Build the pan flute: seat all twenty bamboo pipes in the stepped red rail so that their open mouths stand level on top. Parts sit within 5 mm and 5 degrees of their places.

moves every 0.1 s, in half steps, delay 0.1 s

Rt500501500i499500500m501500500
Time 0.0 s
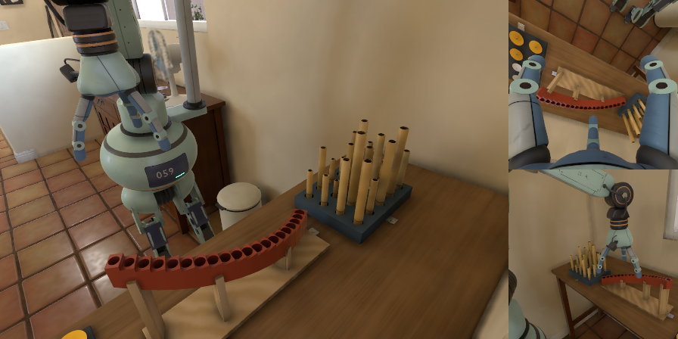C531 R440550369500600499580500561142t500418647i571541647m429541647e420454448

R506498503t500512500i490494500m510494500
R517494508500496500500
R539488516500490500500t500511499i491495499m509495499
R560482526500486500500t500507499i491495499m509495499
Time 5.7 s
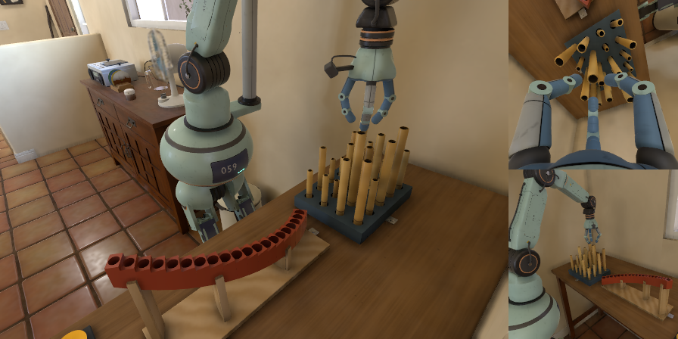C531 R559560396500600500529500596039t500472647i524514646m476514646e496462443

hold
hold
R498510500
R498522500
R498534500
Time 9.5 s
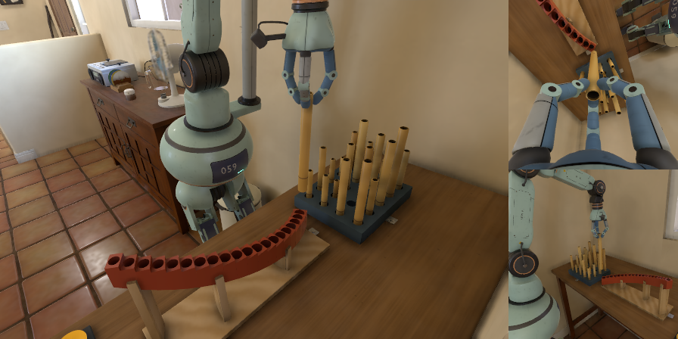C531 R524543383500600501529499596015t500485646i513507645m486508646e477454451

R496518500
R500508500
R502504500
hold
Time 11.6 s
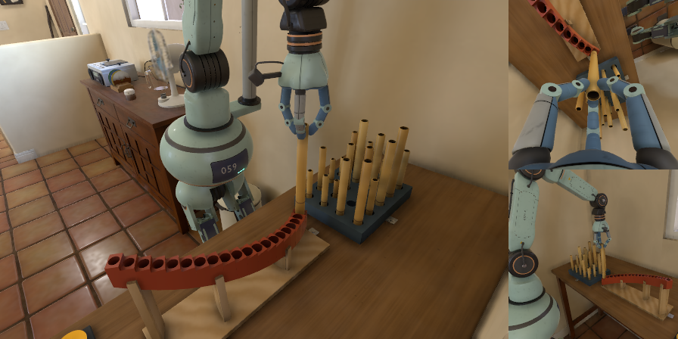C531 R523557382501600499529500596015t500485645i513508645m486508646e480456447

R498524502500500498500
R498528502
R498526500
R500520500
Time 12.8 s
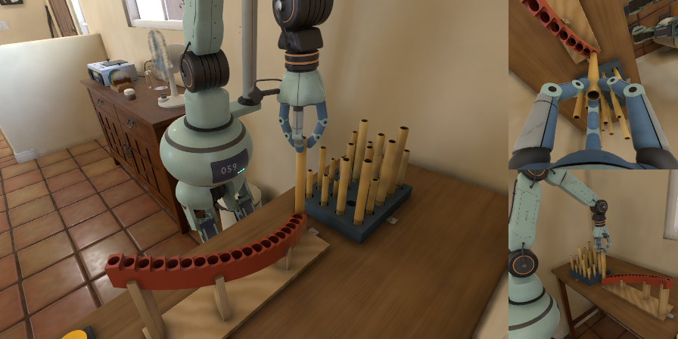C531 R522565382502600500529500596017t500484646i514508646m484509647e481457445

R500492500t500495499i504502499m496502499
R500484500t500489500i509505500m492505500
R500474500
R504464502
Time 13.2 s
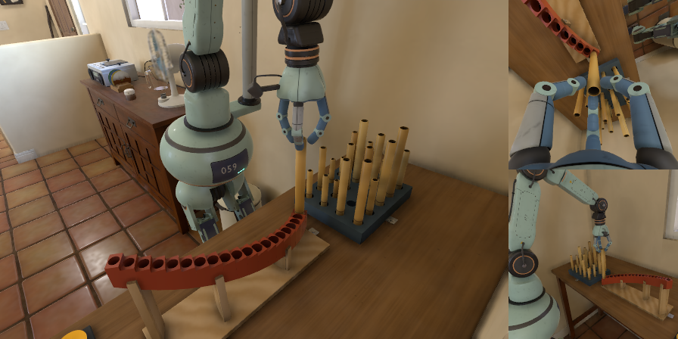C531 R522562382502600500529500596030t500477646i520511646m479512646e481456446

R512458505
R533464509
R557474516500498500500
R578486524
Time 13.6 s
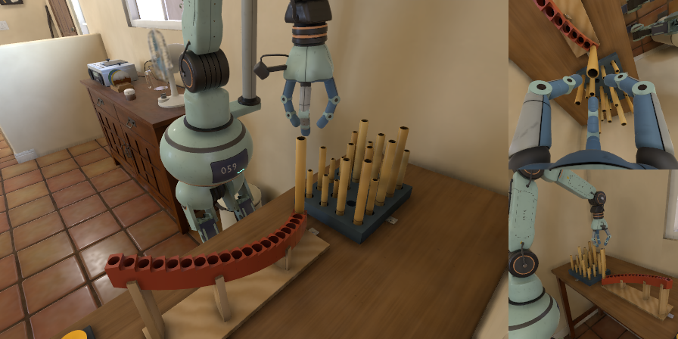C531 R527554384502600499529500596039t500472646i524514646m476514647e480455448

R594494529500496500500
R599500532500496500500
R601502532500496500500
R599506532
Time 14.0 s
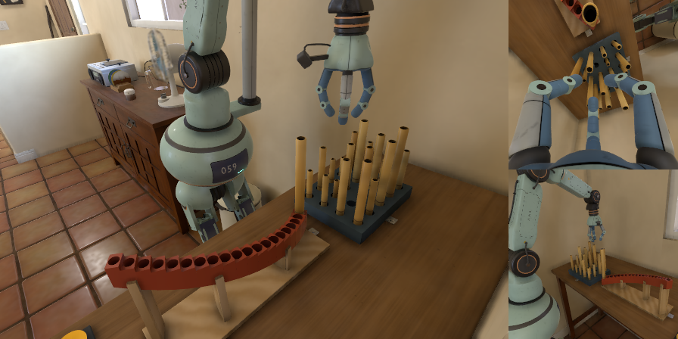C531 R550553391501600499526501597039t500472646i524514646m476514647e489459445

R599506530502496500500
R601508532
R598510530500496498500
R590516529
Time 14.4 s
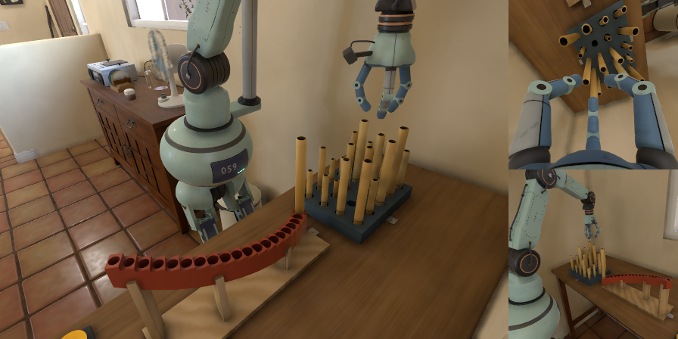C531 R572554398500600500524500597039t500472646i524514646m476514647e502465443

R576520524500498500500
R555526518
R537530512
R520526506
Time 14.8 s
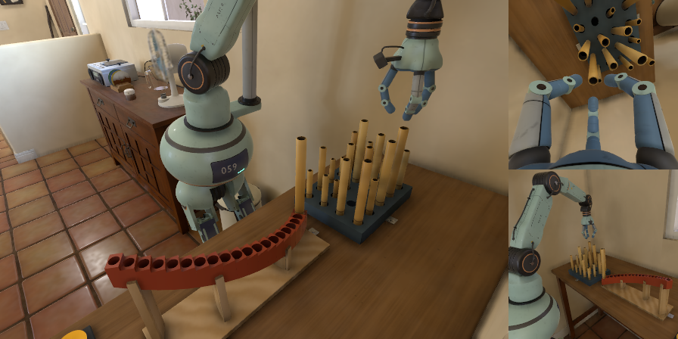C531 R585560402499600500523500597039t500472646i524514646m476514647e512471441

R506518501
R500510500
hold
hold
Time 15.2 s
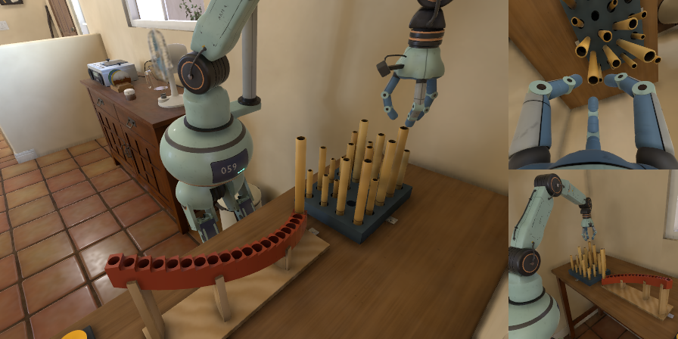C531 R586562402500600500523500597039t500472646i524514646m476514647e513472441

hold
R498510500
R498522500
R500534500
R500540502
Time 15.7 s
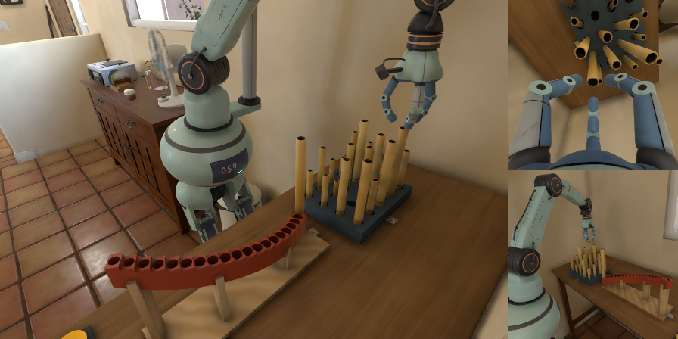C531 R585566402500600500523500597039t500472646i524514646m476514647e514473440

R498536502
R500524500
hold
R500502500
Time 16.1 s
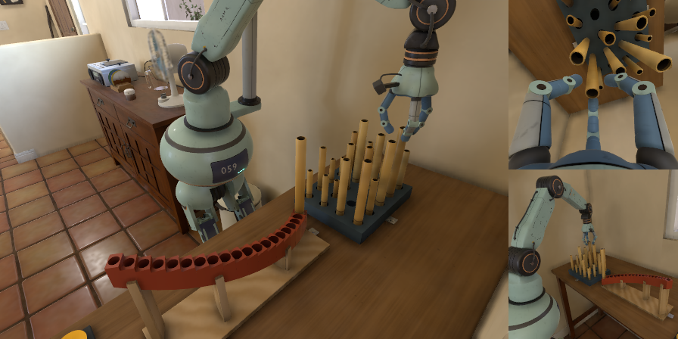C531 R585572403500600500523500597039t500472646i524514646m476514647e515474439

hold
hold
Rt500511501i491495501m510494500
hold
Rt500511500i491494500m510494500
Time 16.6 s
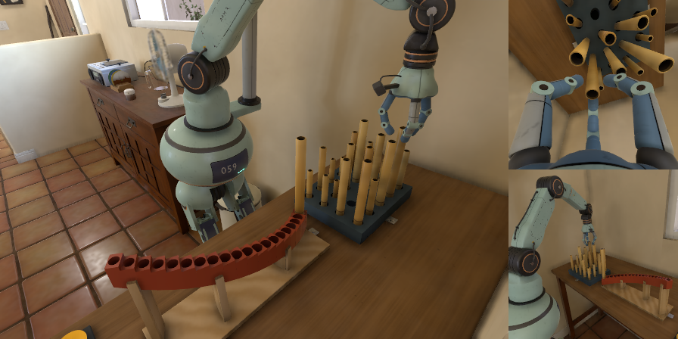C531 R585572403500600500523500597026t500480647i519511647m482510647e515474439

Rt500505498i493496497m507496497
Rt500502500i497498500m503499500
Rt500507497i492495496m508496496
Rt500513494i485491491m515491491
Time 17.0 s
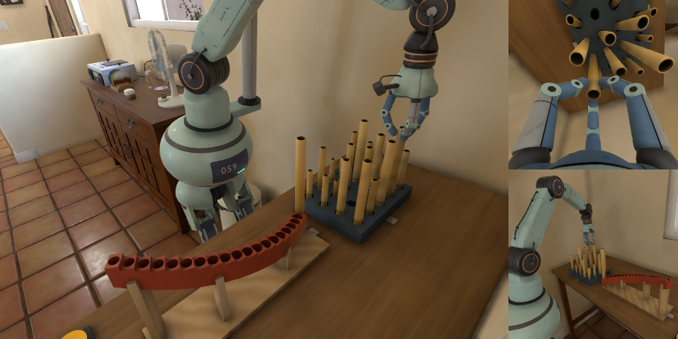C531 R585572403500600500523500597017t500484647i515508647m485508647e515474439

Rt500516491i480489487m520488487
R500494500t500513493i483491490m518490489
R500480500
R500458500t500514493i481491489m519489488
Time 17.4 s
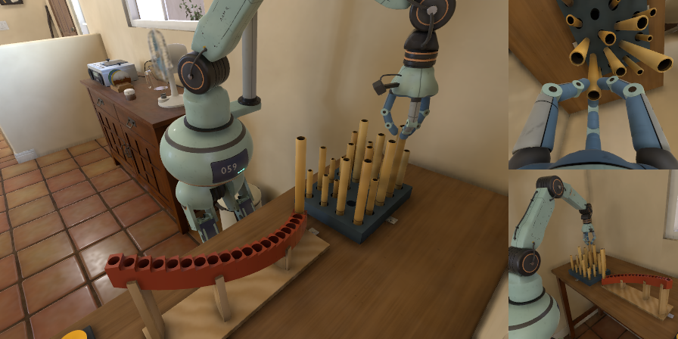C531 R585570403500600500523500597014t500486646i514507646m486508646e515474440

R500430500t500515492i480490488m520488487
R500410500
R500396500
R498392500500502500500
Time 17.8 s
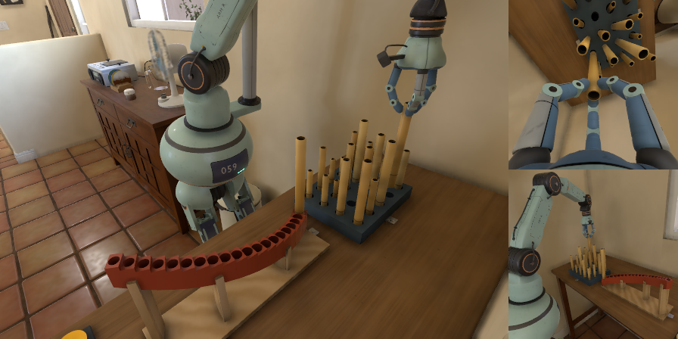C531 R585552403500600500523500597014t500486646i513507646m486508646e510470442

R498390500500504500500
R496390502
R490396503502504500500t500514493i481491489
R480406504
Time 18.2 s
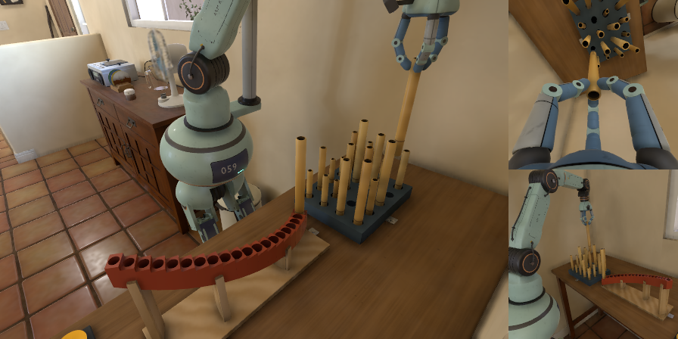C531 R584528403501600500525500597014t500486646i513507646m486508646e507467444

R470426501500504500500
R456446494
R442466480500502502500
R427484465500504502500
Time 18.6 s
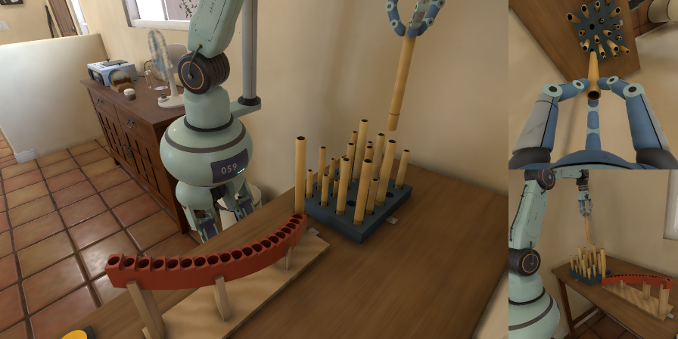C531 R575515401501600500527500596014t500486646i513507646m486508646e500463446

R417500449
R411512441500504500500
R410518437500506500500
R414526437
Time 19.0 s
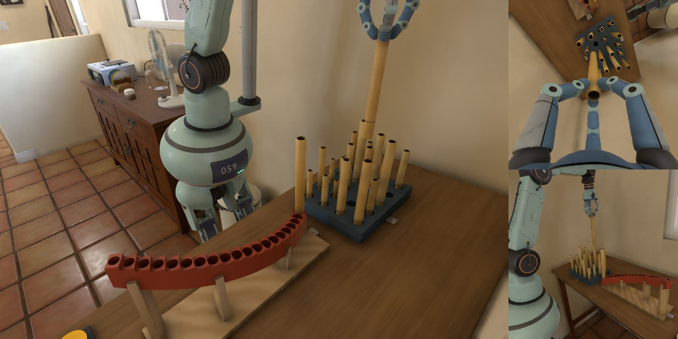C531 R556517389501600500531500595014t500486646i513507646m486508646e490459446

R418534439500504502500
R421542444500504502500
R421554446500504502500
R423562450500504500500
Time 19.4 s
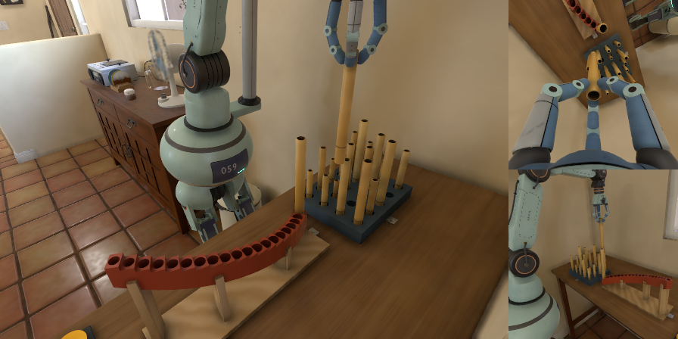C531 R538527377501600501534499594014t500486646i513507646m486508646e484458444

R428566457
R435566469498502502500i481492490
R443566486498502502500
R455560504
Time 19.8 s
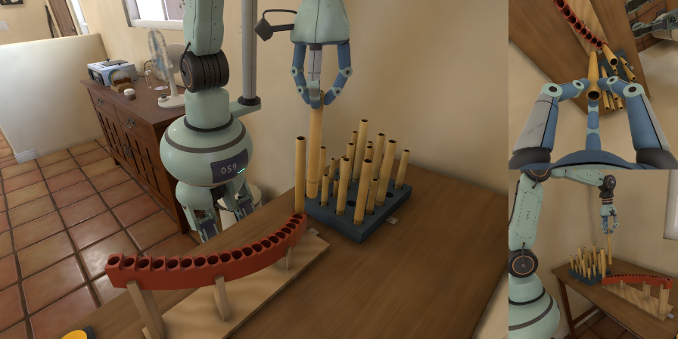C531 R524541370501600500535499594014t500486646i513508646m486508646e481458442

R470552519i481492489m519488488
R484542522
R495528514
R499516506t500513493i483492490m519489488
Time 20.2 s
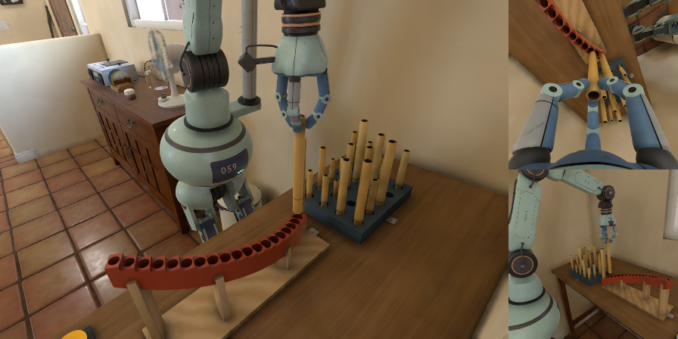C531 R519550373501600500535500594014t500486646i513508646m486507646e480457444

R500510502
hold
hold
hold
R501502506
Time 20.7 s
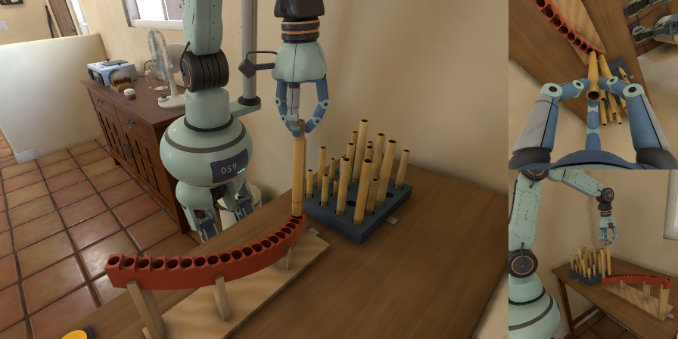C531 R519552373500600500535500594014t500486646i513508646m485508646e480457444

R503506512
R503506514
R503506512
R501510508
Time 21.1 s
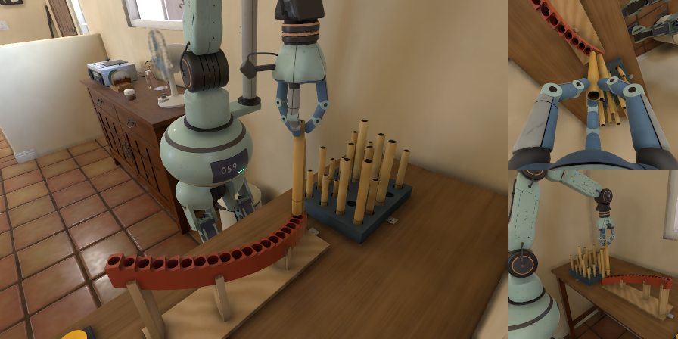C531 R520553376500600500535500594014t500486646i513508646m485508646e480456445

R502516502
R500520500
R500520500
R500512500
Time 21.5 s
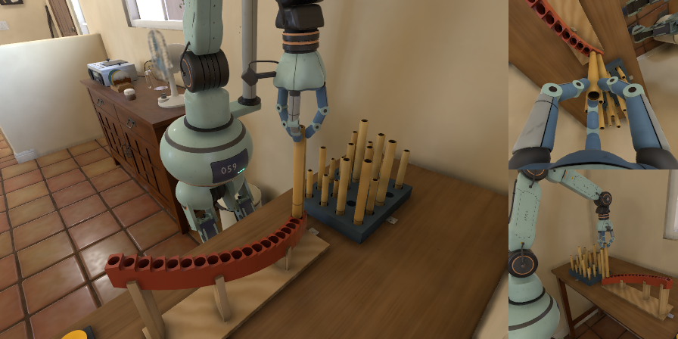C531 R520557376500600500535500594014t500486646i513508646m485508646e481457444

hold
hold
R498506498
R498514498502500498500t499513493m520489487
R498524498
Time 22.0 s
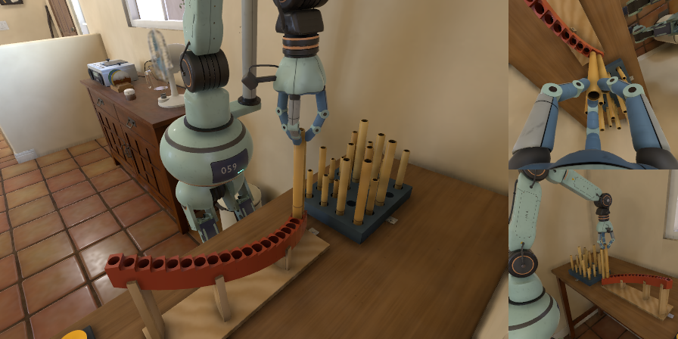C531 R520558376501600500535500594014t500486646i513508646m485508646e481457443

R498528498
R500526498t499513493i482491489
R500520500
R500512500
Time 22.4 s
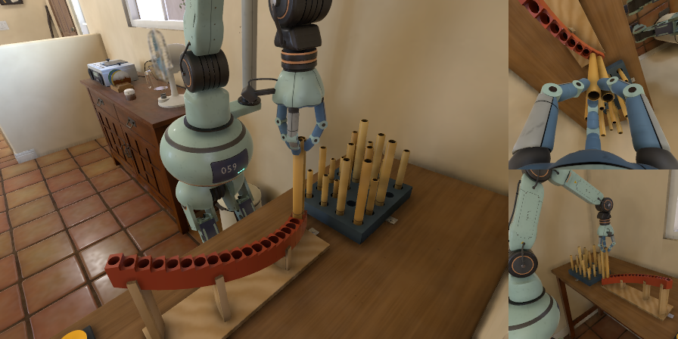C531 R520563376501600501535499594014t500486646i513508646m486508646e482458441

hold
Rt499514493m521489487
hold
Rt499511495i486493493m516491491
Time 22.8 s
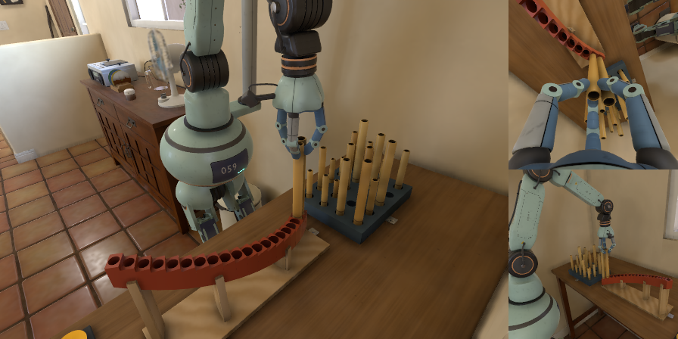C531 R520565376501600501535499594014t500486646i513508646m486508646e482458441

R500498500t500504499i495498498m506497498
R500496500t500499500i501501500m499500500
R500496500t500497500i502502500m497501500
R500494500t500495499i504502499m496502499
